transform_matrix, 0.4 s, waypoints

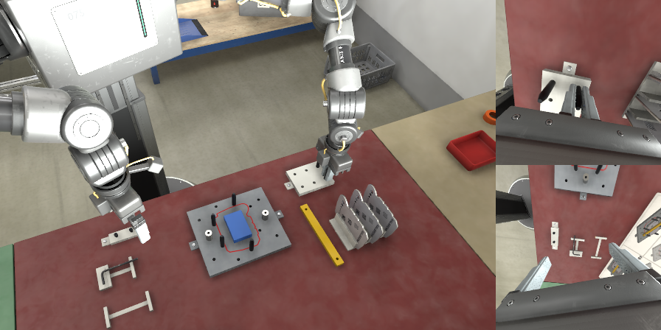R 464 -186 229, 0 0 -100, 100 6 0, 110. L 571 364 34, 0 0 -100, 96 -28 0, 11. Camera 914 -244 911, -47 40 -79, 63 78 2
right matrix: -0.064 0.998 -0.005 0.464 0.998 0.064 -0.004 -0.186 -0.003 -0.005 -1.000 0.229; gripper: 0.110
left matrix: 0.282 0.959 0.001 0.571 0.959 -0.282 -0.001 0.364 -0.001 0.001 -1.000 0.034; gripper: 0.011

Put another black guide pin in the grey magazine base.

right matrix: -0.064 0.998 -0.004 0.464 0.998 0.064 -0.004 -0.186 -0.003 -0.005 -1.000 0.229
left matrix: 0.282 0.959 0.000 0.571 0.959 -0.282 -0.001 0.351 -0.001 0.001 -1.000 0.087; gripper: 0.000
